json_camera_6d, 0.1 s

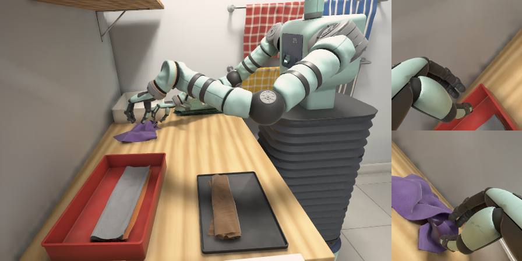R -190 -58 1143, -44 85 28, -87 -33 -37, 24, tips 13 21 105, 18 58 106, 3 58 105. L -194 -35 762, -18 89 42, 98 18 4, 18, tips 12 -24 104, 18 -54 105, 3 -55 105. Base. Camera 1258, -5 -90 -43
{"right": {"position": [-0.190, -0.058, 1.143], "rotation": [0.225, 0.405, -0.886, -0.868, -0.329, -0.371], "gripper": 0.024, "thumb": [0.013, 0.021, 0.105], "index": [0.018, 0.058, 0.106], "middle": [0.003, 0.058, 0.105]}, "left": {"position": [-0.194, -0.035, 0.762], "rotation": [0.045, -0.421, 0.906, 0.982, 0.184, 0.037], "gripper": 0.018, "thumb": [0.012, -0.024, 0.104], "index": [0.018, -0.054, 0.105], "middle": [0.003, -0.055, 0.105]}, "base": [0.000, 0.000, 0.000]}

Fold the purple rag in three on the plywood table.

{"right": {"position": [-0.194, -0.051, 1.145], "rotation": [0.225, 0.407, -0.886, -0.868, -0.329, -0.371], "gripper": 0.025, "thumb": [0.013, 0.021, 0.104], "index": [0.018, 0.058, 0.106], "middle": [0.003, 0.057, 0.105]}, "left": {"position": [-0.194, -0.035, 0.762], "rotation": [0.045, -0.421, 0.906, 0.982, 0.184, 0.037], "gripper": 0.018, "thumb": [0.012, -0.024, 0.104], "index": [0.018, -0.054, 0.105], "middle": [0.004, -0.055, 0.105]}, "base": [0.000, 0.000, 0.000]}
